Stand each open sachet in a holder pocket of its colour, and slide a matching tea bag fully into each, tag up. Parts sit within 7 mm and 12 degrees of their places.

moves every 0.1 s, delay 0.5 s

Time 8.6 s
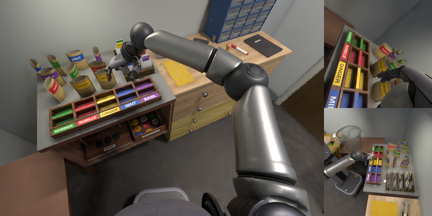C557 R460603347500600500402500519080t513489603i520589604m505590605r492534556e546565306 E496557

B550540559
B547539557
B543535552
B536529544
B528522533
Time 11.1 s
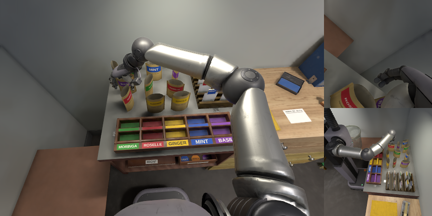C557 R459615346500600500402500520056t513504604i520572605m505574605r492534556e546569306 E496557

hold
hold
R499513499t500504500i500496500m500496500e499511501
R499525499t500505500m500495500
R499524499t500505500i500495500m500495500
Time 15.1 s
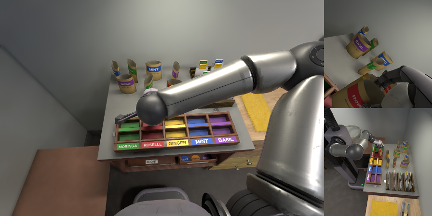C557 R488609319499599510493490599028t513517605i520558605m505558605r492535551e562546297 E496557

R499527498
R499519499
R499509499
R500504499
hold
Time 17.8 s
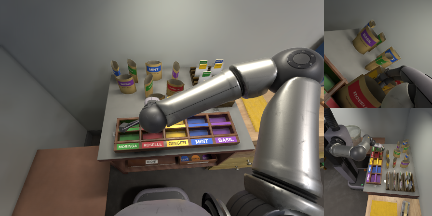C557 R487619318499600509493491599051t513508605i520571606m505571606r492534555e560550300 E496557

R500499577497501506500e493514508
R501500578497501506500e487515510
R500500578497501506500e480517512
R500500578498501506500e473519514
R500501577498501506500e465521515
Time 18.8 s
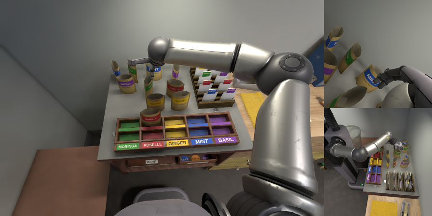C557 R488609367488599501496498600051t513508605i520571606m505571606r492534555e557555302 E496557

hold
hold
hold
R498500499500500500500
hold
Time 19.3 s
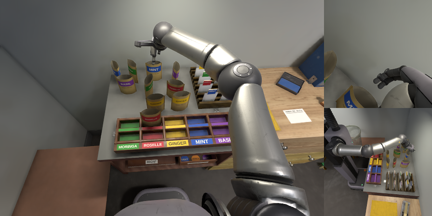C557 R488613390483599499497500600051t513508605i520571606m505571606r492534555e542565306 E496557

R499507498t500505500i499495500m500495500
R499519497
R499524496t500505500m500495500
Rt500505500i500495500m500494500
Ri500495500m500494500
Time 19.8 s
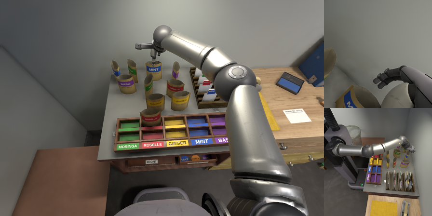C557 R488616391483599500497500600051t513508605i520571606m505571606r492534555e541566307 E496557

R500499499t500504500i500494500m500494500
Rt500504500i500494500m500494500
Rt500504500i500494500m500494500
R499499499t500505500i500494500m500494500
Rt500502499i500498499m500499499
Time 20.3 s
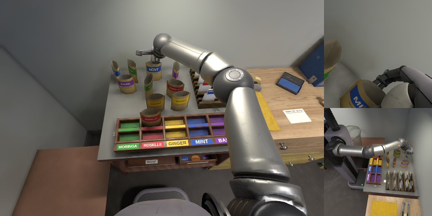C557 R487622390483599499497500600038t513514605i520565606m505564606r492534555e541569307 E496557

R499493499t500507499i500498499m500498499r500500499
R499481499r500500498
R499464499i500497500m500497499
R500447499m500496499r500500498e501478498
R501435497e503475496
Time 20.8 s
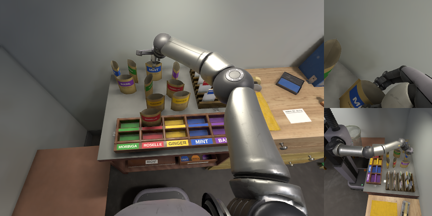C557 R488622390483599500497500600028t513516605i520557606m505557606r492534555e541569307 E496557

R503427494501499500500r500500498
R511435483
R522455465501499500500
R534476449501499500500e568480479
R542491439501499500500r500501499
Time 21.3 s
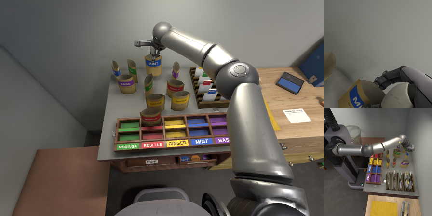C557 R488610390483599500497500600028t513517605i520558606m505558606r492534553e541564306 E496557

R545497434501499501500
R545500432501499500500
R544501431501499500500e566506455
R544501432501499500500
R545501432
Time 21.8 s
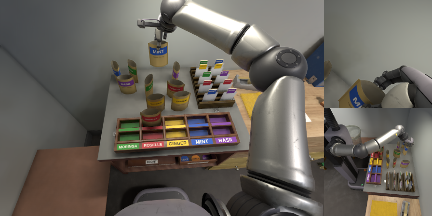C557 R496589379483599501496498600028t513517605i520558606m505557606r492534551e554552302 E496557

R545501433501499500500
R544504433
R542511436
R536522445500499500500
R523539464t502506499i499497499m500497499
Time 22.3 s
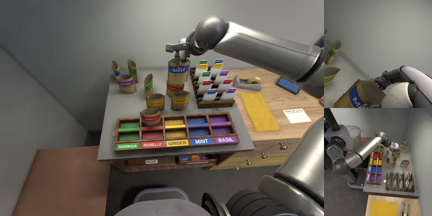C557 R515589351482598504495495600028t513517605i520558606m505557606r492535550e584552285 E496557

R510548483
R502547495
R499535499
R499519500
hold
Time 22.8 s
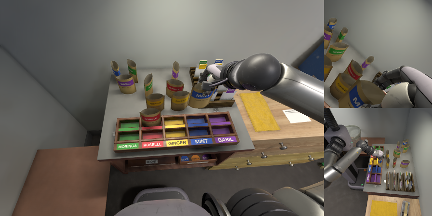C557 R533593325482598506494493600028t513517605i520558606m505557606r492535550e603563259 E496557

Rt499506499
hold
hold
hold
hold
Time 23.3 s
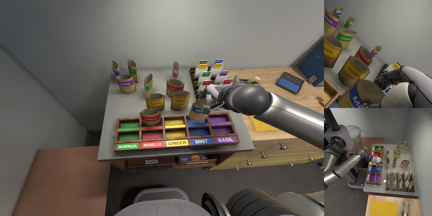C557 R535609322482598505493494600028t514517605i520558606m506557606r492535550e605570251 E496557

R499500500
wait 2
R499505501500498500500
R499511502500497500500
R499521502
R499528500
R499527499
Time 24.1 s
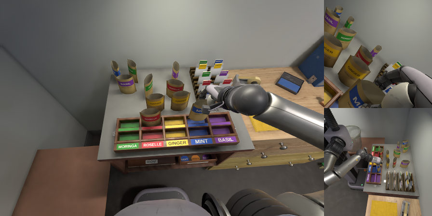C557 R535609322482598505493494600028t513517605i520558605m506557606r492535550e605570252 E496557

R499519499
R499510500
hold
hold
hold
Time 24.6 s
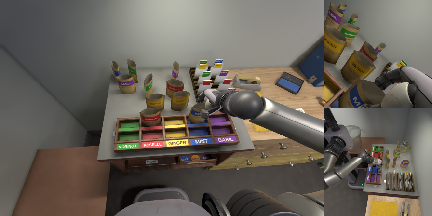C557 R535616323482598504491494599028t513517605i520558605m506557606r492535550e605571252 E496557

Rt500505499i500498499m500498499
Rt500502500i500499500m500499500
Rt500499500i500501500m500501500
Rt500498500i500502500m500502500
Rt500497500i500504500m500504500
Rt500496500i500505500m500505500
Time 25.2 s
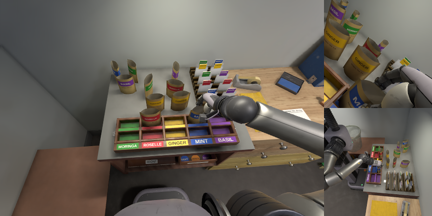C557 R535620323482598504491494599028t513517605i520558605m506557606r492535550e605571252 E496557

Rt500491500i500511500m500512500r500500502
Rt500493500r500499504
Rt500496500r500499504
hold
Rr500500502
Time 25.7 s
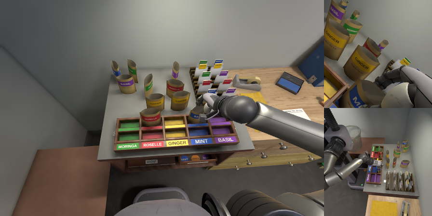C557 R535620323482598504491494599032t513515605i520560605m506560606r492535550e605571252 E496557

R499499500
R499496500
R499486500
R498473501
R491456506
R481446513
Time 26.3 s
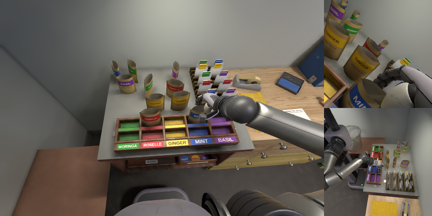C557 R535620323482598505491494599051t513507605i520571605m506571606r492534555e605571252 E496557

R465447526e481467548
R451456537500499499500e470462562
R442468544500495499500e460464566
R440479546500490498500e455471561
R445488541500480497500
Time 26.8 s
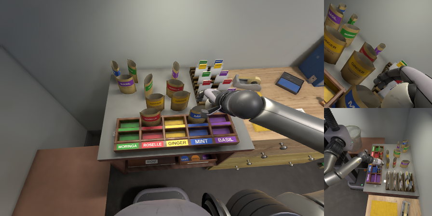C557 R534613323482598505491494599051t513508605i520571605m506571606r492534555e605570253 E496557

R452495536500471496500
R459502530501465495500
R464506528502462494500
R467510526502462494500e468510529
R467512525503462495500e466516529
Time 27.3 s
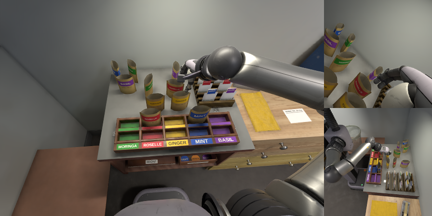C557 R516595338483599503486495599051t513508605i520571605m506571606r492534555e593555276 E496557

R467516524503462495500e462520529
R467520524504463495500e459524527
R469529522504467496500
R472538519504473497500
R481540513503483498500
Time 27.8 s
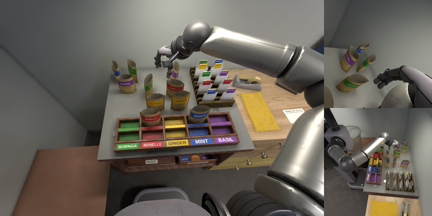C557 R498595352492600497441498581051t513508605i520571605m506571606r492534555e577553291 E496557

R490535506
R497522501
hold
hold
hold
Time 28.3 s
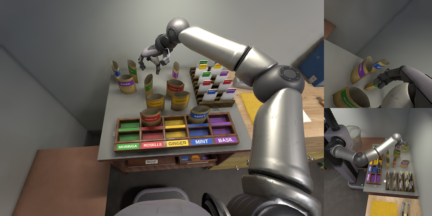C557 R485606362499600498409500541051t513508605i520571605m506571606r492534555e560564303 E496557

hold
R499499499
hold
hold
hold
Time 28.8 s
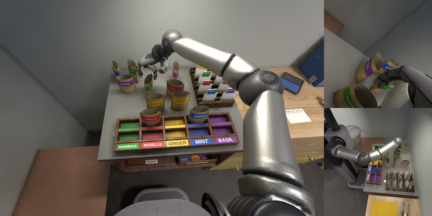C557 R483615364500600500406500535051t513508605i520571605m506571606r492534555e556568304 E496557

R499512499t500504500i500495500m500495500
R499524499500499500500
R500523499i500495500m500495500
R499511499t499504500i500495500m500494500
Rt499504500i500495500m500494500
Ri500495500m500494500
Rt500504500i500495500m500494500
Rt500505500i500495500m500494500
Rt500505500i500495500m500494500
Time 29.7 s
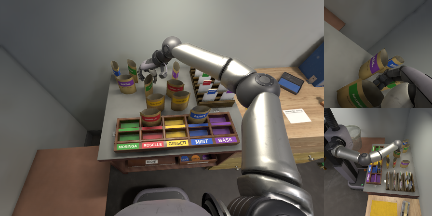C557 R483622364500600500406500534042t513511605i520566605m506566606r492534555e556571304 E496557

R500497499t500501500i500494500m500499500
R500487499t500505499i500498500m500497499e502497499
R499474498t501508498i500498499r500500498e502492499
R498456494i500499499e503481498
R496444488500501500500t501508499i500496499m499495499r500500497e506475496
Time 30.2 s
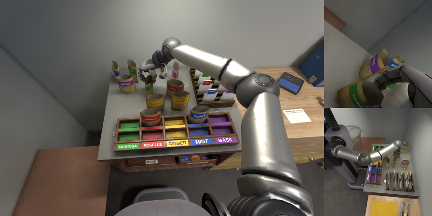C557 R483622364500600500406500534030t512516605i520558606m506558606r492534555e556571304 E496557

R493436476500504500500
R489437464500510499500
R485448452499519498500i499496499m500495498r500501498
R483461445499528498500e511455483
R481477442498533498500e504458484
